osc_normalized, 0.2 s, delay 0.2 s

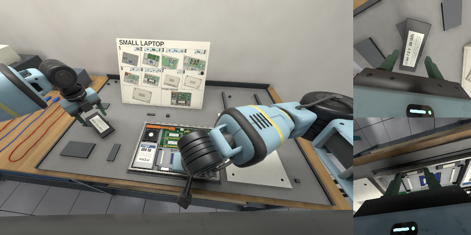R 333 -51 36, 13 -2 -99, 13 99 -1, 59. L 547 344 66, 1 0 -100, 74 -67 1, 70. Base. Head -1 50. Camera 203 -1 473, 64 -1 -77, -2 -100 0

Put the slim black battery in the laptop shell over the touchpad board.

[0.000, 0.000, 0.094, 0.000, 0.000, 0.000, 0.02, 0.000, 0.000, -0.078, 0.000, 0.001, -0.007, -0.27, 0.000, 0.000, 0.000, 0.000, 0.000]
